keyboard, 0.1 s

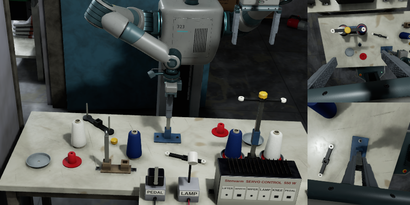R 106 1037 1687, 0 100 1, 1 -1 100, 15. L 385 632 1553, 0 100 0, -100 0 -9, 128. Base. Camera 1169, 2 50 86, 100 -4 0

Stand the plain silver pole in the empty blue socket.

R> a1 z31
